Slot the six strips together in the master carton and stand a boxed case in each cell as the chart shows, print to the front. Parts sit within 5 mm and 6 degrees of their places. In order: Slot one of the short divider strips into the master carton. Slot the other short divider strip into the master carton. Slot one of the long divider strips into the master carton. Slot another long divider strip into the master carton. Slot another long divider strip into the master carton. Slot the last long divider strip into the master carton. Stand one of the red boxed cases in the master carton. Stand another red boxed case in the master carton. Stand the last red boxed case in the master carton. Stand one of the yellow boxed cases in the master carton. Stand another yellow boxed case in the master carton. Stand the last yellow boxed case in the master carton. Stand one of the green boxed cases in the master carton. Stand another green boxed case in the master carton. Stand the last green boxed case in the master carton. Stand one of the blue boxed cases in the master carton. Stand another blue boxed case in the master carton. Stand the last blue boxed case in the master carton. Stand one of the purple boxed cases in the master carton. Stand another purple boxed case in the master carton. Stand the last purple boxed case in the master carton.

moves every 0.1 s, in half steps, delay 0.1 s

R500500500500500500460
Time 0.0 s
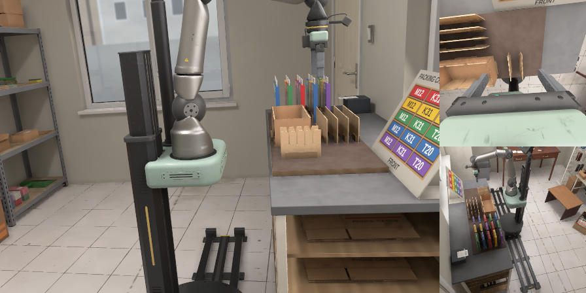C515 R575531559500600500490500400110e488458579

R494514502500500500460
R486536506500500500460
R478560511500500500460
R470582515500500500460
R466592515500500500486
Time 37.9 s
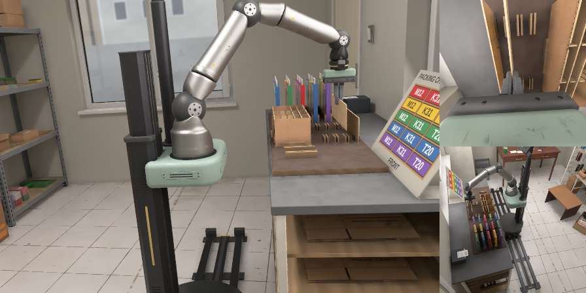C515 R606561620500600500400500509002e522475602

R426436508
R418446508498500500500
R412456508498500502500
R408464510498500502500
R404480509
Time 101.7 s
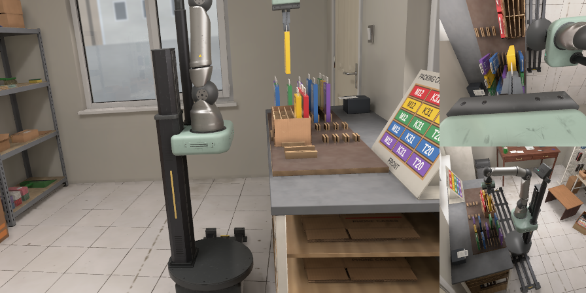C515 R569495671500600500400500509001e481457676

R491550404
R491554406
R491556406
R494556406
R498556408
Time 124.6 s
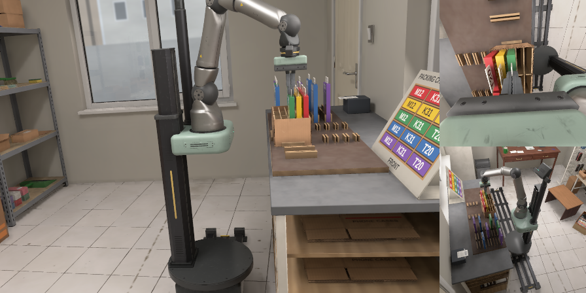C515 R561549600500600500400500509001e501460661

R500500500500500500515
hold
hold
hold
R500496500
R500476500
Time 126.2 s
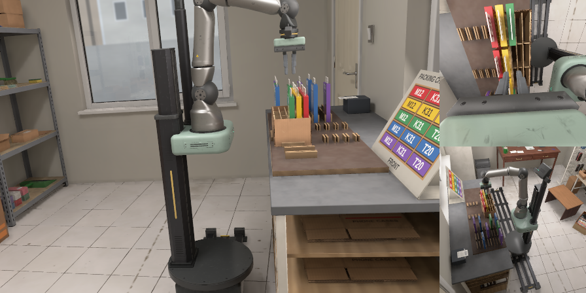C515 R565534630500600499400500509016e486457672

R515510604
R513510602
R513512602
R515512604
R515512604
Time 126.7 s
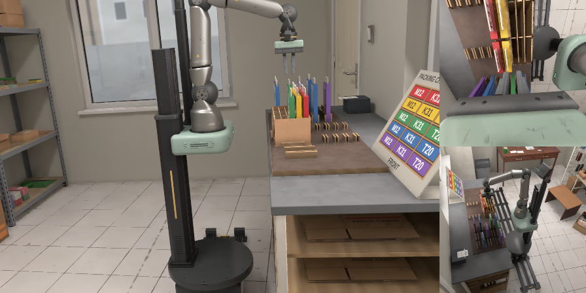C515 R569537659500600499400500509016e483456675

R515512602
R515512600
R514512590
R510512578
R507510556
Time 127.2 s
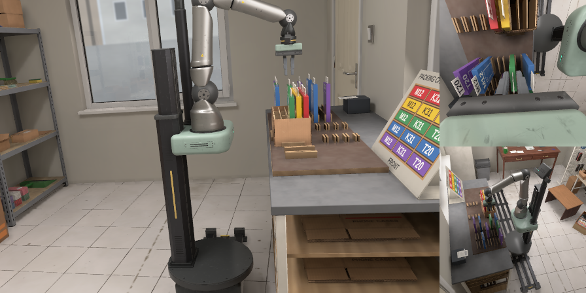C515 R573540684500600499400500509016e486457676

R505506534
R504502516
hold
hold
hold
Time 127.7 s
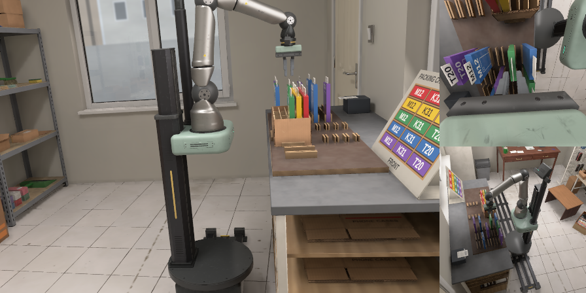C515 R574542693500600500400500509016e489457677

hold
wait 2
R500522500
R500542500
R500542500
R500530500
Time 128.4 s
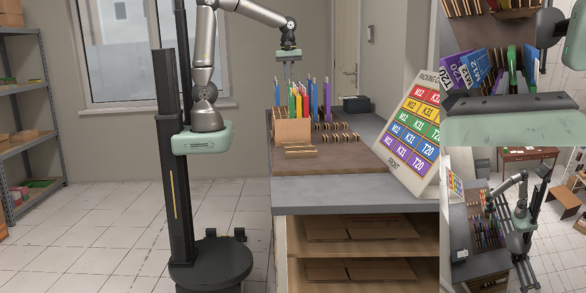C515 R574548693500600500400500509016e491457677

R500516500
R500506500
hold
R500500498500500500484
hold
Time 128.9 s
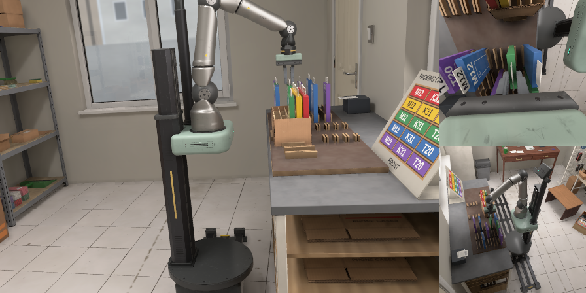C515 R574551693500600500400500509001e492457677

hold
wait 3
R500474502
R500450500
R498436500
R498432496
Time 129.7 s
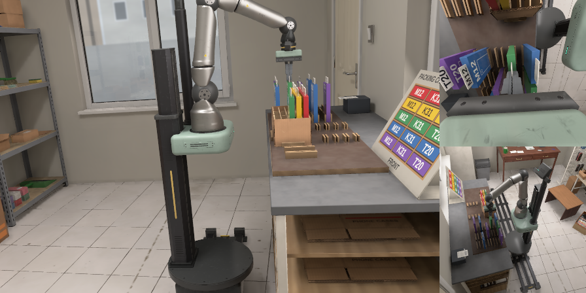C515 R574543693500600500400500509001e489457677

R493428480
R485428462
R478434441
R472444425
R470456415
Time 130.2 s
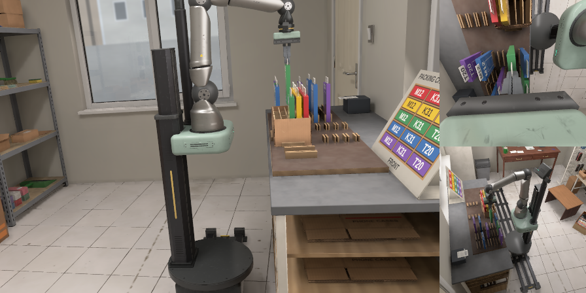C515 R570524682500600500400500509001e479456676

R470468409
R473480403
R477490401
R481498401
R485504400
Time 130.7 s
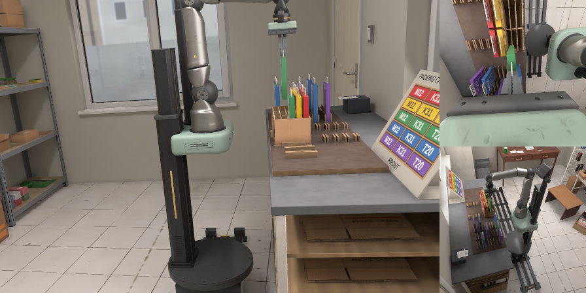C515 R563518659500600500400500509001e474457675

R491510398
R499514400
R504516412
R508516426
R509510448
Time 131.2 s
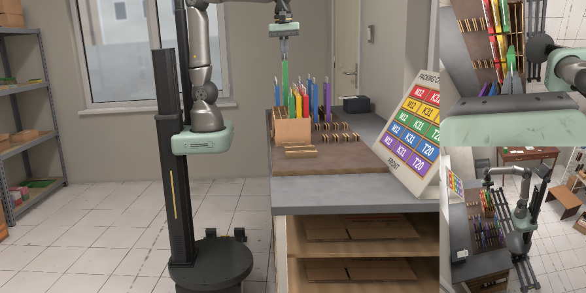C515 R561521632500600500400500509001e481456673

R507506468
R504502486
R502500496
hold
hold
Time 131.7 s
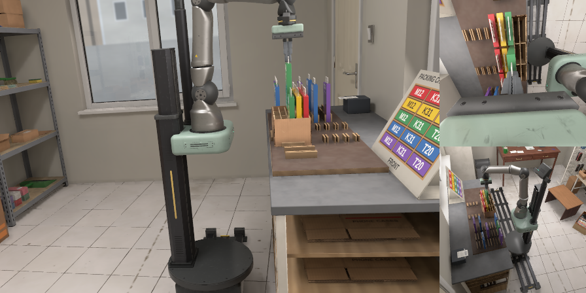C515 R563522624500600500400500509001e486457671

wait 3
R500514500
R502528500
R502538500
R500544502
R500560500
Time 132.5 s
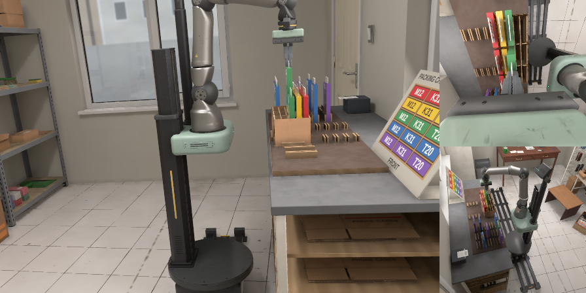C515 R563529624500600500400500509001e487457670

R500576500
R500574500
R498560500
R500544500
R500526500
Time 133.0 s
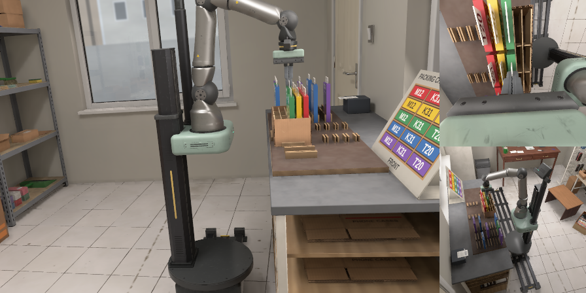C515 R563547624500600500400500509001e491457669

R500512500
hold
hold
R500502500500500500515
hold
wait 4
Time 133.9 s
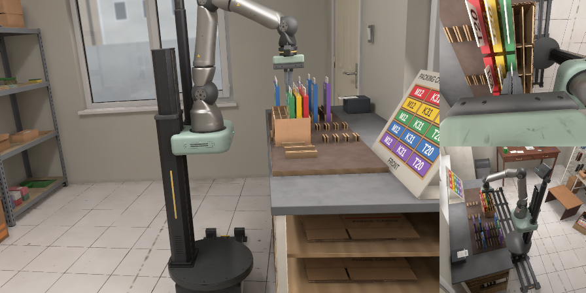C515 R563549624500600500400500509001e492457669

hold
hold
R500486500
R500464500
R500448504
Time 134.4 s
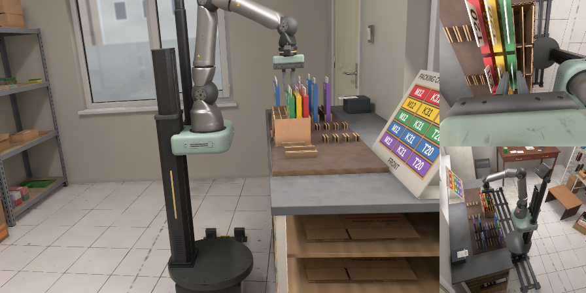C515 R563547624500600500400500509016e491457669

R500444510
R499450532
R500462566
R500476592
R499490602
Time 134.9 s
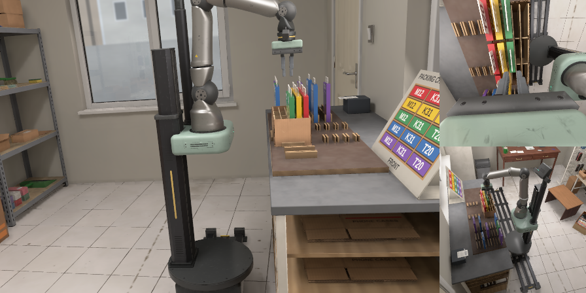C515 R563534634500600500400500509016e482456673

R499500604
R499504606
R499508606
R499510606
R501510606
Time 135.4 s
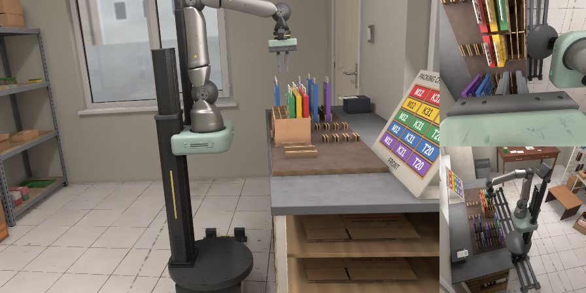C515 R563535664500600499400500509016e475457676

R499510604
R499510604
R501510606
R501512606
R499514604
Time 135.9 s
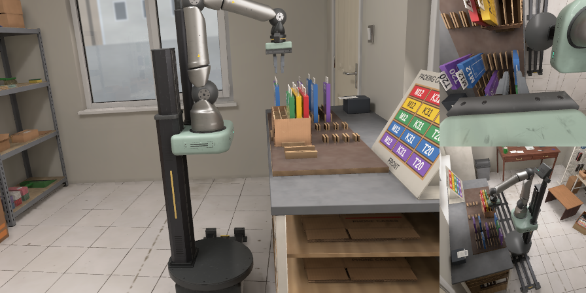C515 R563538693500600499400500509016e478456677

R499514598
R500512588
R500510570
R499508546
R501504524
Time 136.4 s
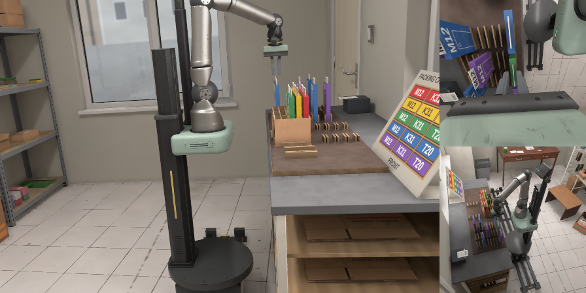C515 R563541716500600499400500509016e484457679

R500502510
R500500502
hold
hold
hold
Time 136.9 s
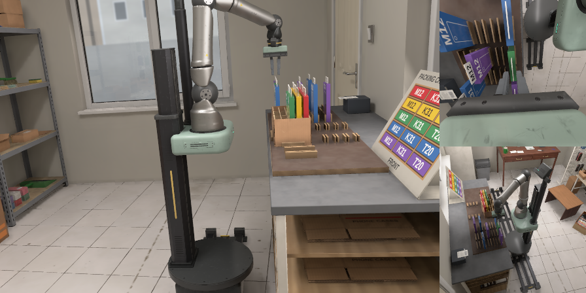C515 R563542719500600500400500509016e486457679

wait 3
R500522500
R500542500
R500542500
R500532500
R500516500
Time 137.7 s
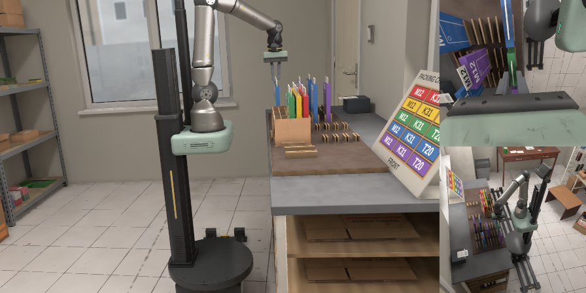C515 R563549719500600500400500509016e489457680

hold
hold
R500500500500500500484
hold
hold
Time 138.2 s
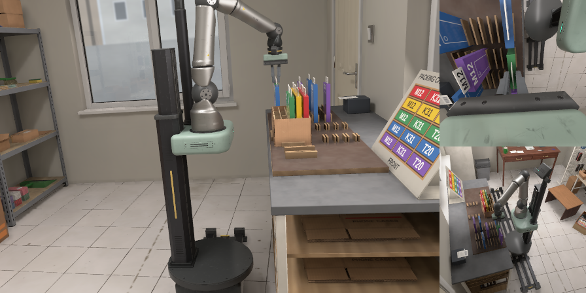C515 R563551719500600500400500509001e489457680

hold
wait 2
R500474500
R500442500
R498414500
R500398500
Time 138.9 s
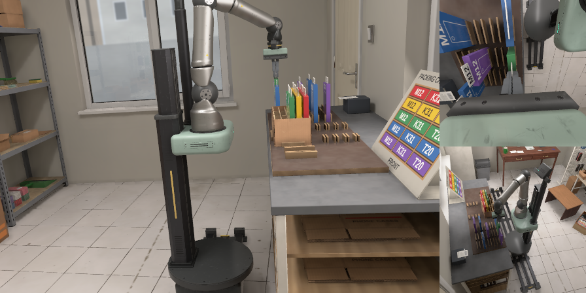C515 R563539719500600500400500509001e485457679

R502392498
R504392498
R510394498500500500500
R518398496
R522414483
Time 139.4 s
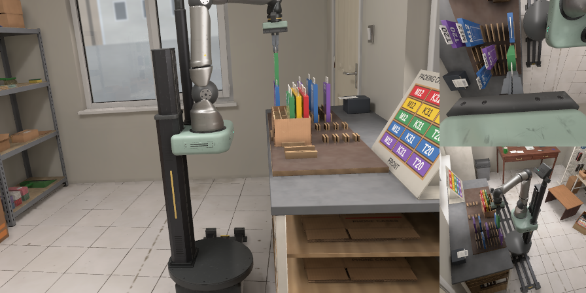C515 R565509718500600500400500509001e483457679

R523434463
R516458430
R507478404
R499492392
R495500390
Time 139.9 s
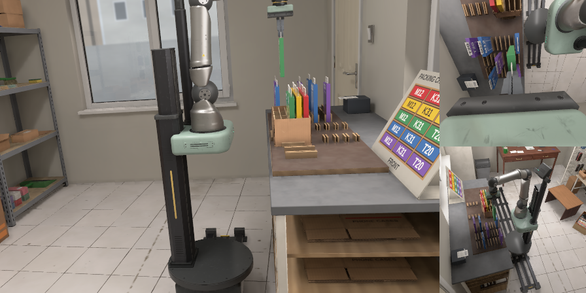C515 R568498698500600500400500509001e481456677

R493508390
R489516392
R489528396
R487538400
R489552406
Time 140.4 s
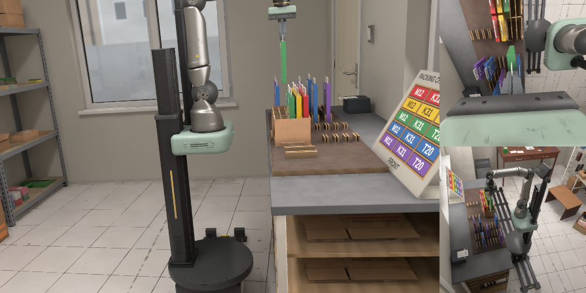C515 R565505668500600500400500509001e475457676

R492562416
R500564426
R504560438
R505544456
R505526474
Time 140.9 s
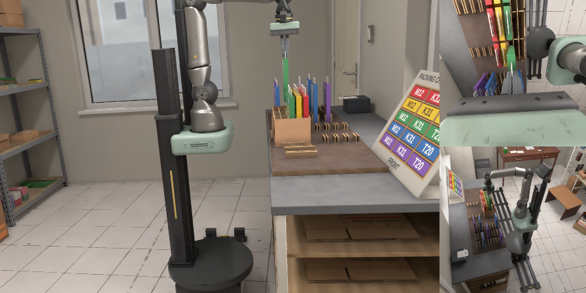C515 R564521649500600500400500509001e478456675

R502512488
hold
hold
hold
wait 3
R502514500
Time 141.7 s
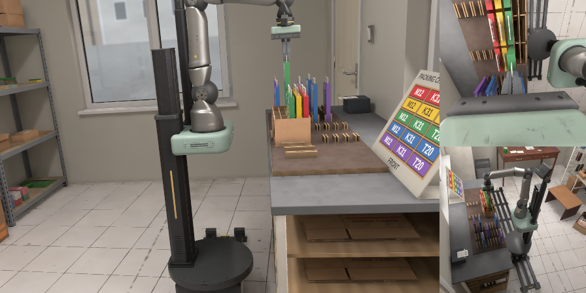C515 R565522648500600500400500509001e479456674

R502528500
R500538500
R500544498
R500560498
R500576500
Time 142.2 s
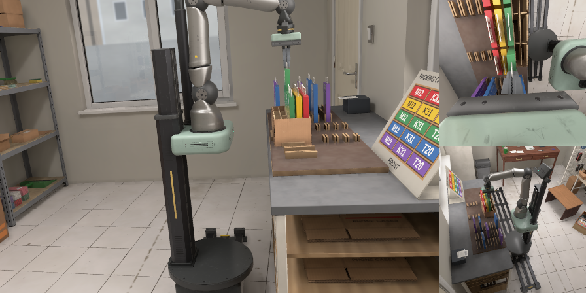C515 R565532647500600500400500509001e481456674

R500572500
R500560500
R500540500
R500526500
R500514500
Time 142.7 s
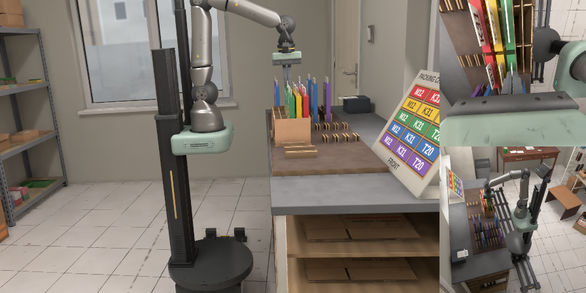C515 R565548648500600500400500509001e485457673

hold
hold
R500500500500500500515
hold
hold
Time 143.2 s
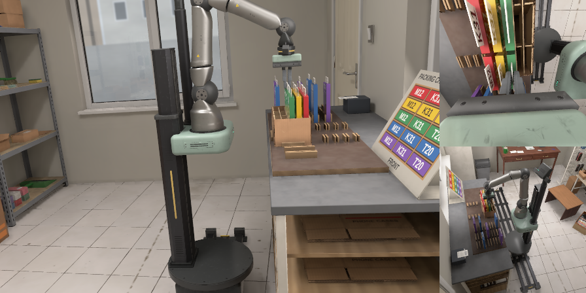C515 R565549648500600500400500509016e485457673

hold
R500488500
R500464500
R500448504
R498444512
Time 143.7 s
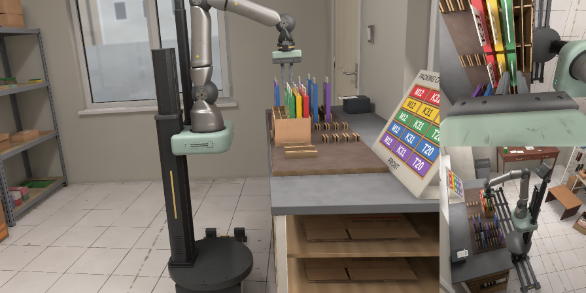C515 R565543648500600500400500509016e483456674

R497454534
R494470566
R492488590
R489504600
R489514602
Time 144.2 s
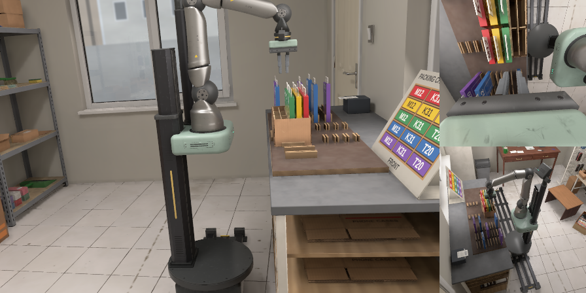C515 R563536667500600500400500509016e475457676

R489520602
R489520596
R492518584
R494514566
R495510544
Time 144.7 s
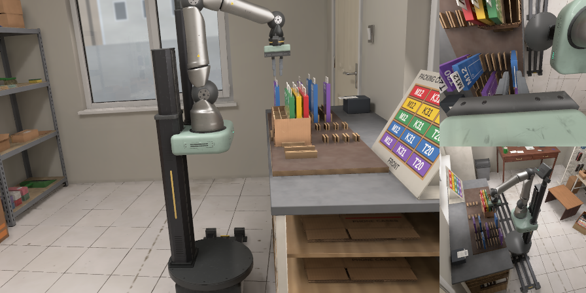C515 R561541691500600499400500509016e475457677

R497506524
R500502510
hold
hold
hold
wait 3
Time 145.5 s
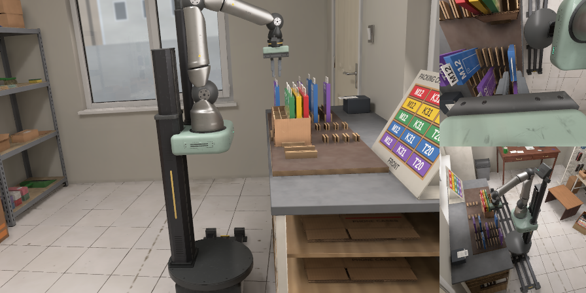C515 R560542694500600500400500509016e475457677

R500522500
R500542498
R500542498
R498532500
R500518500
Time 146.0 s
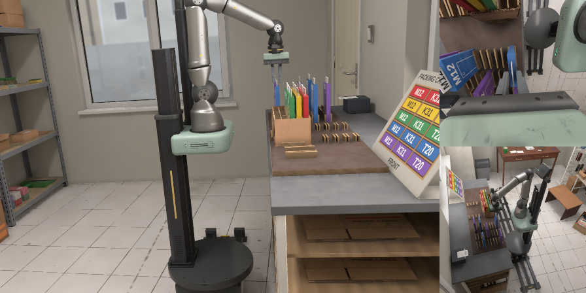C515 R560550694500600500400500509016e479456677

R500506500
hold
R500498500500500500484
hold
R500500500
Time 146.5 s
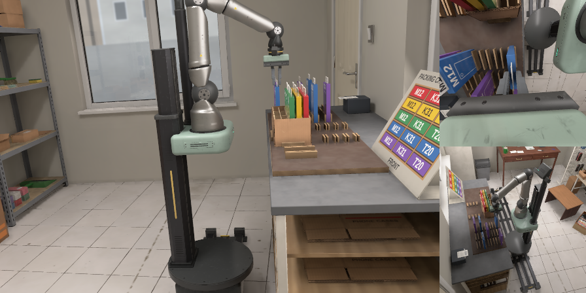C515 R560551694500600500400500509001e479456677

hold
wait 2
R500476500
R500450500
R498436498
R498432494
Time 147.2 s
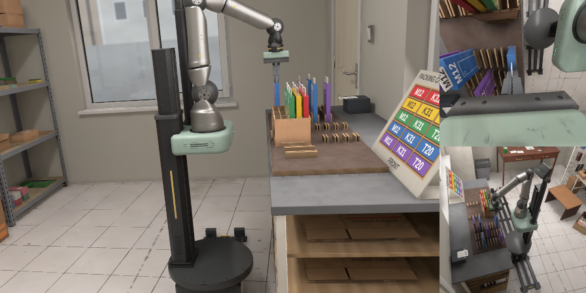C515 R560543694500600500400500509001e475457677

R497430480
R495430462
R492434440
R490440422
R488452412
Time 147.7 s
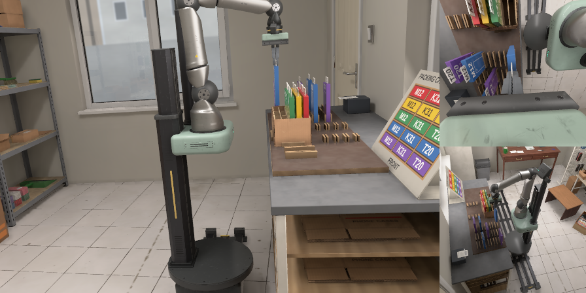C515 R559524683500600500400500509001e468457677

R489464406
R489476402
R489486400
R489494400
R491500398
